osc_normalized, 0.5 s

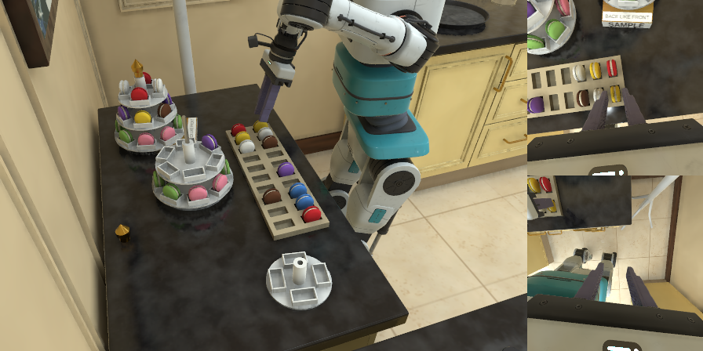R 240 -179 249, 0 0 -100, 0 -100 0, 50. L 376 85 68, 31 7 -95, 21 -98 0, 31. Base. Camera 472 1120 707, -7 -76 -64, -99 10 -1

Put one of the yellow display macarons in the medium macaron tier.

[0.000, 0.000, 0.000, 0.000, 0.000, 0.000, 0.22, -0.002, 0.003, -0.191, -0.013, 0.003, 0.000, 0.52, 0.000, 0.000, 0.000]
